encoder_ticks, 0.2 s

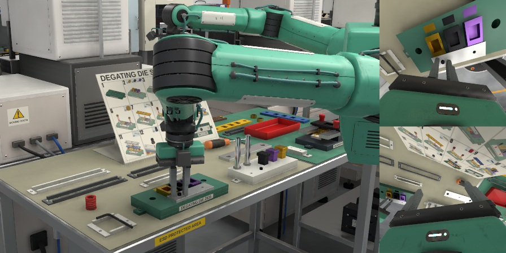R joints 104 42 -95 88 -80 94 -134, 647 -247 243, -1 0 -100, 0 -100 0, 110. L joints 101 36 -118 113 -91 67 -164, 512 149 48, 0 1 -100, -86 -51 -1, 18. Torso joints 611. Base. Camera 181 1216 522, 27 -93 -27, -96 -28 1
3227,2521,965,3048,1141,3123,527,110,3192,2459,709,3336,1012,2813,182,18,611,0,0,2048

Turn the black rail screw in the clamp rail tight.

3228,2521,966,3049,1141,3123,528,110,3188,2464,719,3337,1012,2818,400,23,611,0,0,2048
